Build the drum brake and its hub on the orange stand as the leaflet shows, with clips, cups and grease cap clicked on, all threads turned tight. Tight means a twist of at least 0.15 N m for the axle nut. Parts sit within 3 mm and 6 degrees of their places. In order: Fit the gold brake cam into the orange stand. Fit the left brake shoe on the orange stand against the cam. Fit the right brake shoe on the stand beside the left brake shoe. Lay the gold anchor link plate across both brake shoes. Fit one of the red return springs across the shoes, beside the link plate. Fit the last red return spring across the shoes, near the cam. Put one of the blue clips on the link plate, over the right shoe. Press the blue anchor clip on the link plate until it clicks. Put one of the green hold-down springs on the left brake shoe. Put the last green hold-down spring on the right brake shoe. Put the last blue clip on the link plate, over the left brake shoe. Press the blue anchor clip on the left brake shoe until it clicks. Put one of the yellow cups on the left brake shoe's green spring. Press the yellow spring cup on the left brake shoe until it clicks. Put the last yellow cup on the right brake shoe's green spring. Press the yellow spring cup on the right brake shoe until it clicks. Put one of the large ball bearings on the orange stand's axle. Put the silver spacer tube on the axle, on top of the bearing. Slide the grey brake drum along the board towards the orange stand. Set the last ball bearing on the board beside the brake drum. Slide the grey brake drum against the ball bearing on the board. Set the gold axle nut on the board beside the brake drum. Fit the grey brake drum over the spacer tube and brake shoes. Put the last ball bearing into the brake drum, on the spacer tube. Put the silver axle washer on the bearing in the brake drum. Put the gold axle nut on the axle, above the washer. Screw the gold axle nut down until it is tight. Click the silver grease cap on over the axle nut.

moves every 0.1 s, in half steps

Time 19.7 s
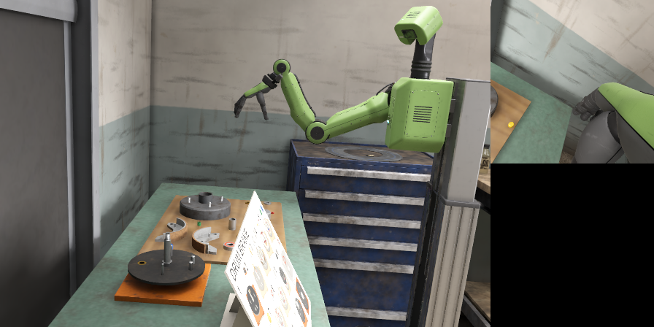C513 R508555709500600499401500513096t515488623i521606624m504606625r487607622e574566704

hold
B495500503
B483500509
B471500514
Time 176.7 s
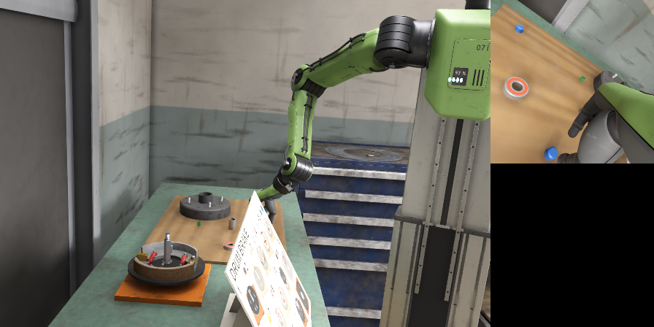C513 R519622587506599513410500543014t515527624i515567626m506544574r490541566e549515612

R500504500500502500500
R500526500500508500500
R500548500500514500500
R502546499500514500500
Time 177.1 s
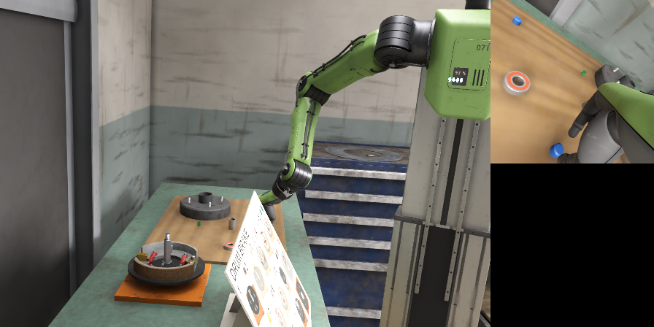C513 R519628587507599512412500548014t515527624i515567626m506544574r490541566e555522611

R502532499500510500500
R499516498
R499504498500502500500
R500500500
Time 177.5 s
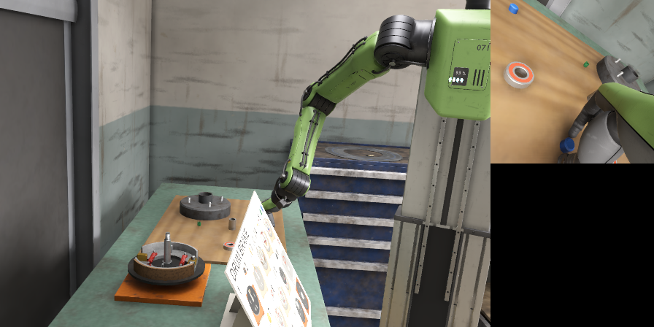C513 R520632587507599512415500552014t515527624i515567626m506544574r490541566e558527610

Rt500505500i501494500
Rt500506500
Ri501493500
Rt500504500i501493500
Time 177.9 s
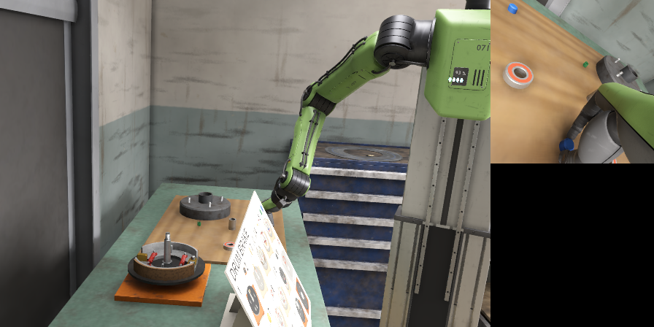C513 R520632587507599512415500552007t515531624i516563626m506544574r490541566e558527610

Rt500504500
Rt500503499i501494498r500500499
Rt500507497i501490496m500500497r500500497
Rt501508497
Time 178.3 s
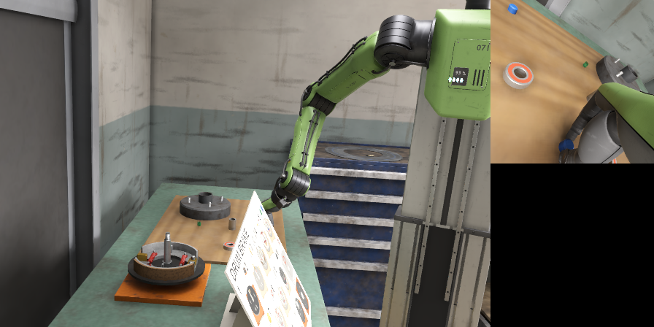C513 R520632587507599512415500552005t515532624i516559626m506544574r490541565e558527610

Rt501511497i501491497m500500497r500500497
Rt501508498i501494498m500500497r500500497
Rt500505499i500496499m500500497
Ri501495499m500500497r500501498
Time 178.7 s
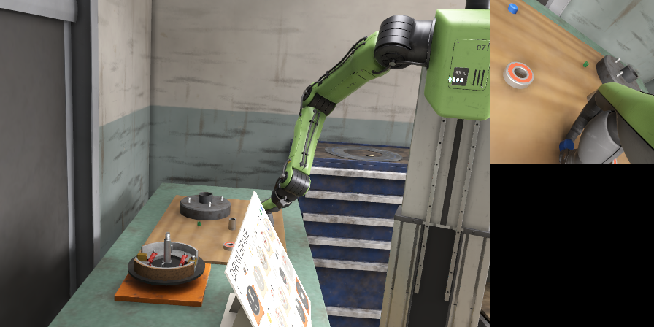C513 R520632587507599512415500552005t515532624i516560626m507544569r490541561e558527610

hold
R500498500t501506499
R497482499500496500500
R488466492499488503500
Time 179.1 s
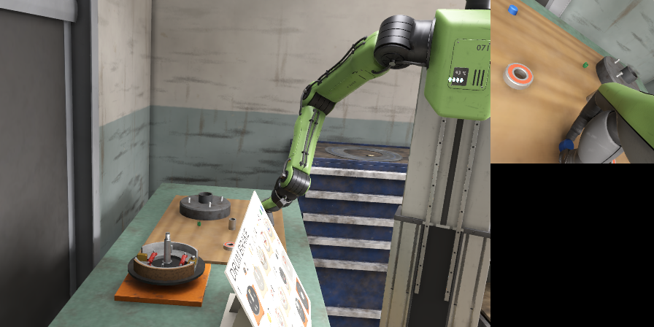C513 R520632587507599512415500552005t515532624i516560626m507544568r490542560e557526610

R457464467494472500500
R428472442488456498500
R414478424488448496500
R413478416488444496500
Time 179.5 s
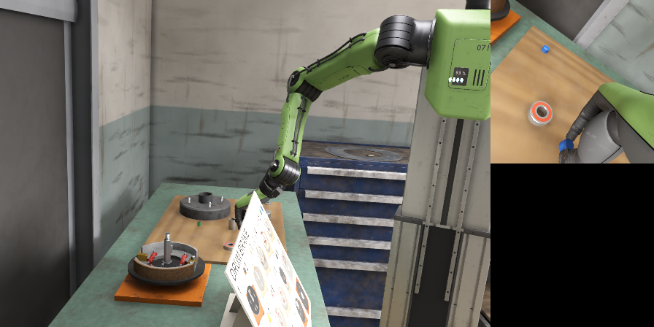C513 R506625576505600507403503524005t515532625i516560626m507544568r490542560e544516607

R418474412488444496500
R424470412488444496500t500508498i501493498
R430464409488442498500i501492498m500500499r500500499
R434460410491442499500t500509497i501491497m500500498r500500498
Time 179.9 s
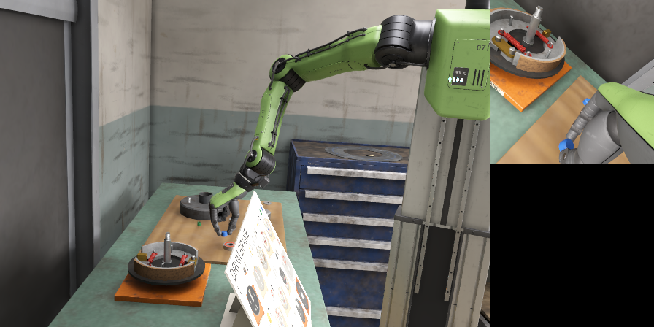C513 R490618556506600501402506481005t515532624i516560626m507544568r490542560e530508598

R439458410491442499500t501510497i501490497m500500497r500501497
R447452414492442501500t501509497i501491497
R454446415492444501500t501507498i501493498
R460442419493444503500
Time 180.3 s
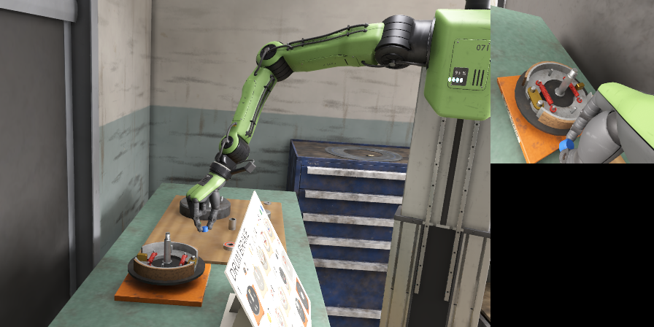C513 R479609540506600498417504445004t515532624i516559626m507544565r490543557e520499588

R465436421493442503500i501494498r500500501
R470430424493442503500i501493498m500500501
R473426427493442505500t501508498i501492498
R479422431494442507500t501509498m500501500
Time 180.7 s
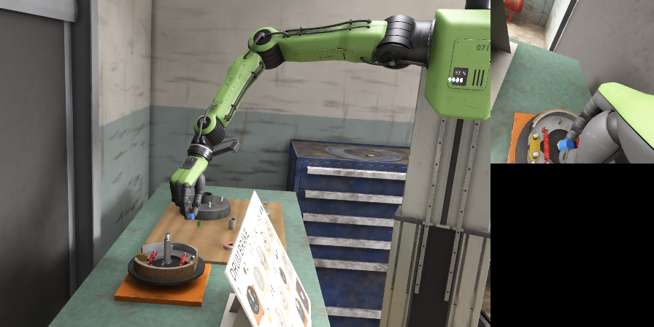C513 R471592520505600495453498412005t515532624i515560626m507544565r490543558e514491577

R485418435494442507500t501510498i502490497m500501499r500500499
R490412437493442505500m500501498
R494408442493444505500r500500498
R498404447494444507500t501509497
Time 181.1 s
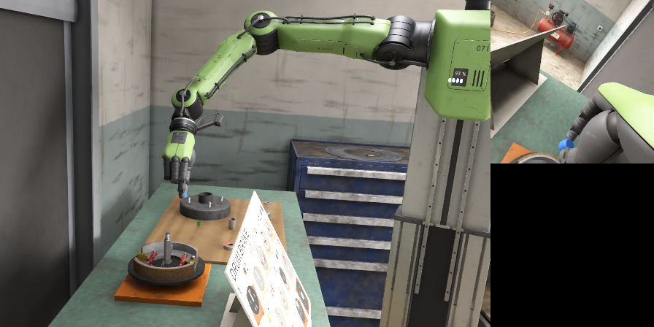C513 R468574507503600492495493400005t515533625i516560626m507545564r490543557e510481566

R504398451495442509500
R510396455497442508500
R514392458496442506500
R518390463496442506500
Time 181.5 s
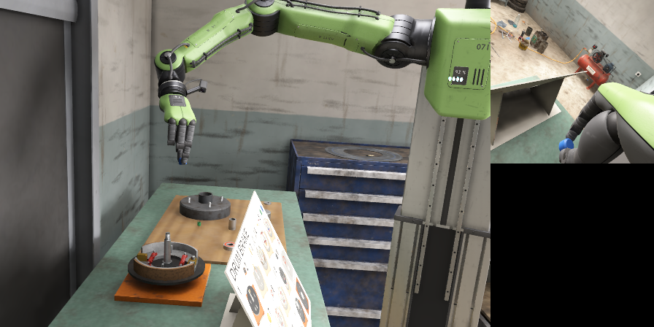C513 R469554498500600490534491406005t515533624i516560626m507545563r490543556e509470555

R522386468496442506500
R526382473495442504500
R530380477497444503500
R532382483497446503500
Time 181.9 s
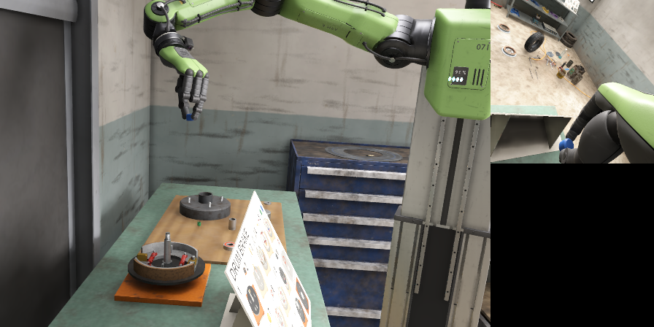C513 R474525490501599487574491434005t515533624i516560626m507545563r490543556e511458545

R532398489497452503500
R530414495498460501500
R527426498500466500500
R525434499500472500500
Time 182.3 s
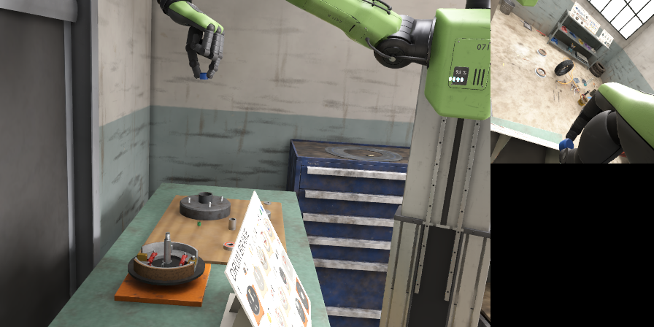C513 R480505488503599485592492461005t515533624i516560626m507545563r490543556e514450537

R516460498500484500500
R506488500500494500500t501506499i501493498
Rt501505499i500494498m500499501r500500501
Ri500495499m500499502r500499503
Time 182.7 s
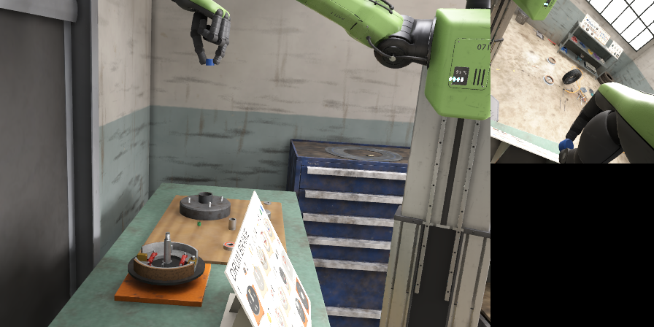C513 R482500488504599486594492468005t516532625i516559626m507545564r490543556e516447536

Rm500499503
Rr500499503
Ri501494498m500500502
hold
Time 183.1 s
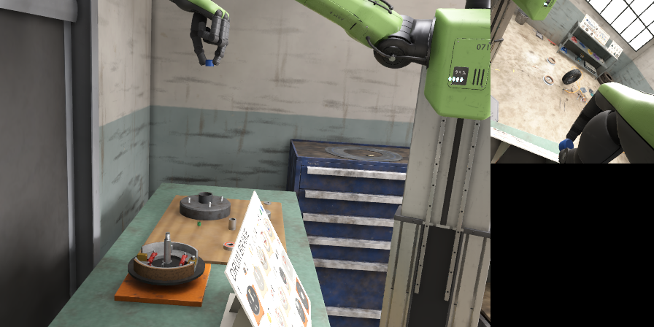C513 R482500488504599486594492468005t516532625i515560626m507544567r490541560e516448536

hold
hold
R502500499
B500500507
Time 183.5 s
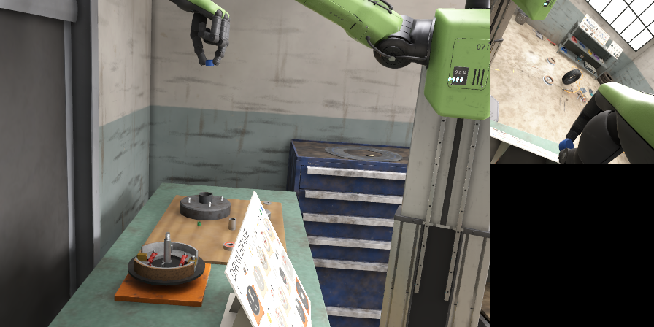C513 R482500488504599486594491468005t516532625i516560626m507544567r490541560e516447536

B500500520
B500500536
R502500495 B500500549
R503500492 B500500560
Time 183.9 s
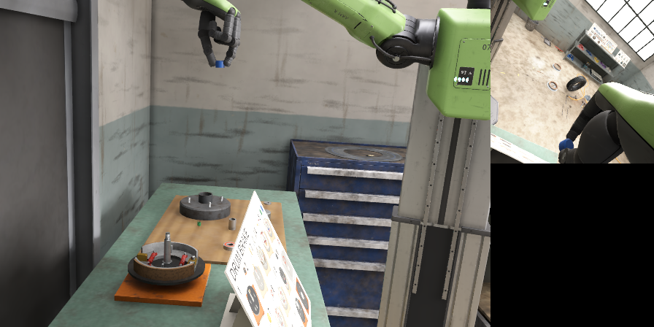C513 R490500470506599486597491479005t516532625i516560626m507544567r490541560e517447524

B500500567
B500500571
B500500572
R503500501 B500500570
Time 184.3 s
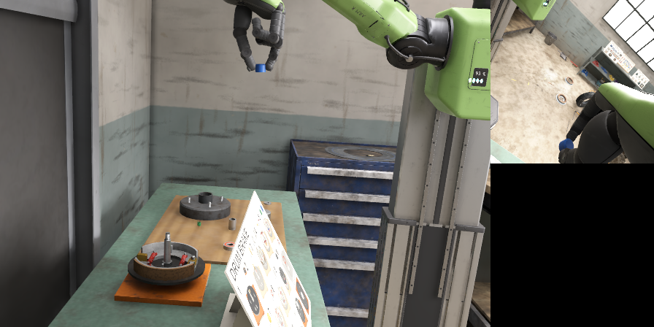C513 R509500439508599488600492501005t516532625i516560626m507544567r490541560e523447499

B500500564
Rt499506498m500500501 B500500556
B500500544
R499498503 B500500531
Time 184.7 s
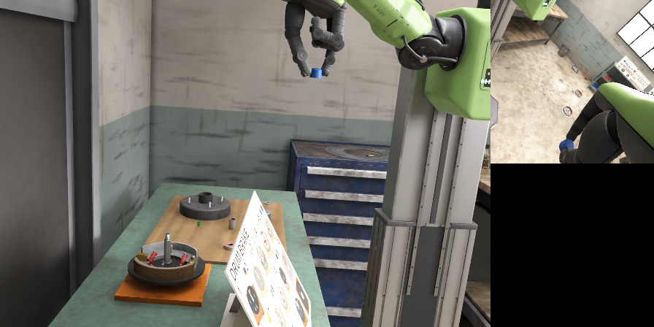C513 R527500420510599489598492516005t515532624i516560626m507544568r490541560e533447480

R497498503 B500500517
R495498504
hold
hold
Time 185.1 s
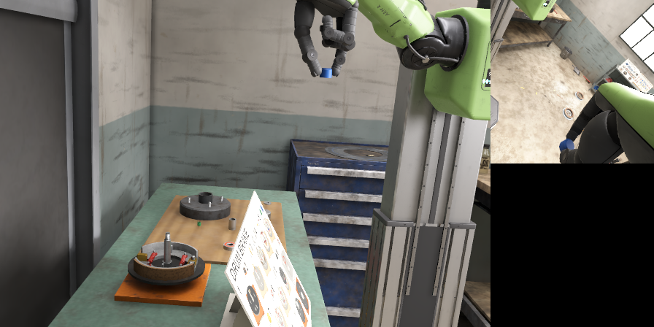C513 R529500419510599489598492518005t515532624i516560626m507544568r490541560e535447477

hold
R502500499
hold
hold
hold
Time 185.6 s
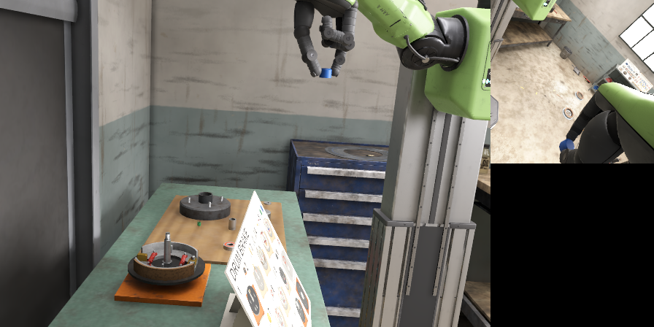C513 R529500419510599489598492518005t515532624i516560626m507544568r490541560e535447477

R500510500e500510500
R500524500e500526500
R502534499e500536500
R502532499e500534500
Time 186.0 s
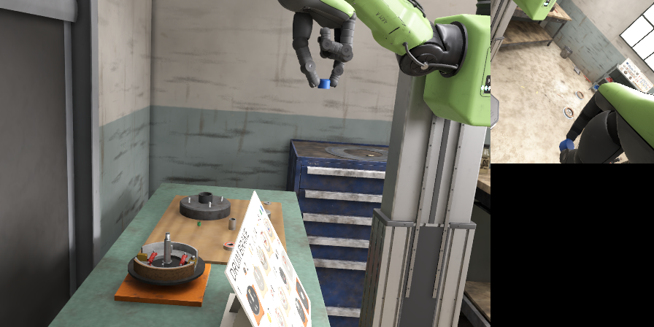C513 R529505419510599489598492518005t515532624i516560626m507544568r490541560e534452477

R500520500t501505499e500522500
hold
hold
hold
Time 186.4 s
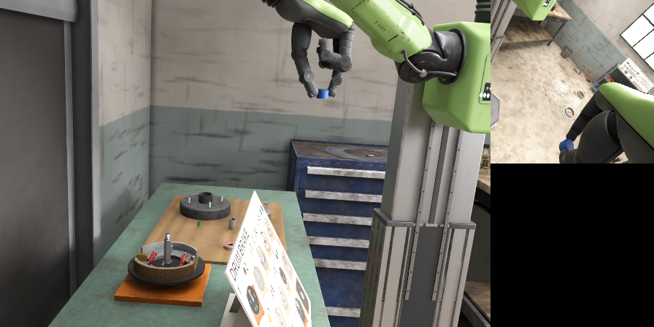C513 R529507419510599489598492518005t515532624i516560626m507544568r490541560e535455477

hold
hold
R479516513509516496500
R455534527519532495500
